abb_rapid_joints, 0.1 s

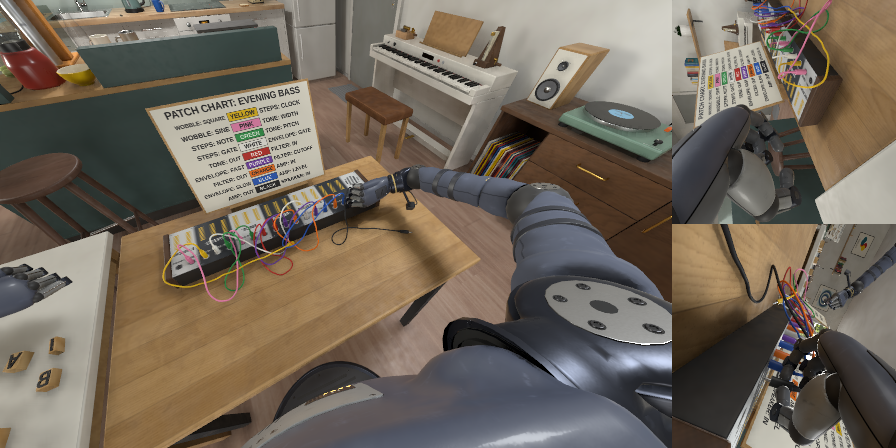R joints 58 56 -82 65 -15 58 -5, 613 -278 80, 78 50 -37, -54 84 0, 0, tips 18 35 106, 21 56 108, 7 45 62, -11 43 55, -22 42 51. L joints 2 102 -27 105 -18 24 42, 506 439 176, 70 12 -71, -18 98 -1, 11, tips 17 -28 106, 17 -65 108, 6 -44 74, -10 -40 66, -22 -40 60. Torso joints 661. Base. Camera 120 -28 607, 58 -24 -78, -38 -93 0
T_ROB_R: MoveAbsJ [57.9,56.0,-81.7,64.8,-14.6,58.4,-4.6], vmax, fine, tool0;
T_ROB_R: g_MoveTo 0.4;
T_ROB_R: Set_thumb [17.8,35.0,105.8];
T_ROB_R: Set_index [20.6,55.8,107.9];
T_ROB_R: Set_middle [6.5,44.8,62.3];
T_ROB_R: Set_ring [-10.5,43.2,55.4];
T_ROB_R: Set_little [-22.0,41.9,50.5];
T_ROB_L: MoveAbsJ [2.0,101.9,-26.9,104.8,-18.3,23.7,42.0], vmax, fine, tool0;
T_ROB_L: g_MoveTo 11.0;
T_ROB_L: Set_thumb [17.2,-28.5,106.1];
T_ROB_L: Set_index [17.4,-65.4,107.6];
T_ROB_L: Set_middle [6.4,-43.6,74.3];
T_ROB_L: Set_ring [-9.6,-40.3,66.2];
T_ROB_L: Set_little [-21.8,-39.5,59.6];
Set_torso [661.1];
Set_base [0.0,0.0,0.0];

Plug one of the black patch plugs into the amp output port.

T_ROB_R: MoveAbsJ [57.1,54.9,-81.5,62.7,-14.3,59.3,-5.6], vmax, fine, tool0;
T_ROB_R: g_MoveTo 0.0;
T_ROB_R: Set_thumb [20.9,52.0,95.8];
T_ROB_R: Set_index [22.6,39.8,95.9];
T_ROB_R: Set_middle [6.5,44.7,62.2];
T_ROB_R: Set_ring [-10.8,43.6,55.2];
T_ROB_R: Set_little [-21.5,41.8,50.5];
T_ROB_L: MoveAbsJ [1.5,101.8,-26.3,104.8,-18.6,23.7,42.4], vmax, fine, tool0;
T_ROB_L: g_MoveTo 11.4;
T_ROB_L: Set_thumb [17.7,-27.7,106.5];
T_ROB_L: Set_index [16.8,-65.5,107.6];
T_ROB_L: Set_middle [6.4,-43.7,73.7];
T_ROB_L: Set_little [-21.6,-39.5,59.7];
